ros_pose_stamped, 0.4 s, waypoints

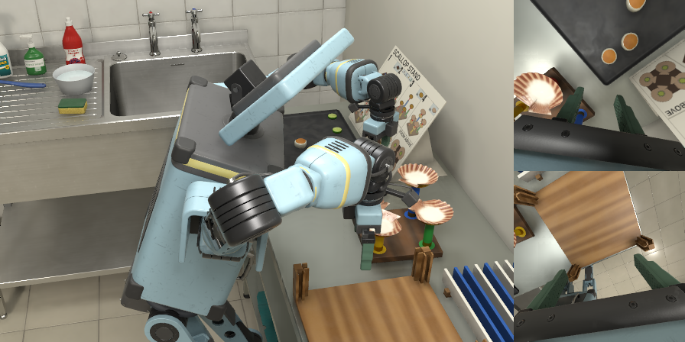R 333 -275 1190, 0 0 -100, 0 -100 0, 110. L 448 299 1052, 0 0 -100, 65 76 0, 51. Base. Camera 154 -1362 2092, -3 83 -55, 100 2 -1
right_pose: {position: {x: 0.3333, y: -0.2746, z: 1.1902}, orientation: {x: -1.000, y: -0.001, z: 0.000, w: 0.000}}
right_gripper: {position: 0.1100}
left_pose: {position: {x: 0.4482, y: 0.2986, z: 1.0517}, orientation: {x: 0.348, y: 0.937, z: -0.001, w: 0.003}}
left_gripper: {position: 0.0512}
base: {forward: 0.0000, left: 0.0000, turn_left: 0.000}

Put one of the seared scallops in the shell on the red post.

right_pose: {position: {x: 0.3334, y: -0.2745, z: 1.1900}, orientation: {x: -1.000, y: -0.001, z: 0.000, w: -0.001}}
left_pose: {position: {x: 0.4157, y: 0.3410, z: 0.9755}, orientation: {x: 0.367, y: 0.930, z: -0.003, w: 0.002}}
base: {forward: -0.0001, left: -0.0001, turn_left: 0.000}
